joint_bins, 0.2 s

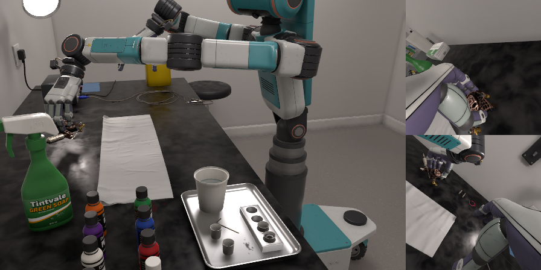R joints 113 41 -79 120 67 -93 76, 549 -83 168, 5 0 -100, 100 0 5, 93, tips 15 -10 122, 21 104 119, 3 105 123, -13 105 119, -29 101 99. L joints 109 3 -104 34 68 -89 92, 785 131 63, 0 0 -100, -49 -87 0, 37, tips 16 -17 122, 21 -68 123, 4 -71 124, -12 -75 119, -27 -66 108. Torso joints 196. Camera 601 1157 430, -20 -90 -39, -98 22 0

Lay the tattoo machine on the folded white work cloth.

128 128 128 128 128 128 128 254 128 128 128 128 128 128 128 128 128 128 128 128 128 128 128 128 128 128 127 128 128 127 63 127 128 128 128 128 128 128 128 128 128 128 128 128 128 128 128
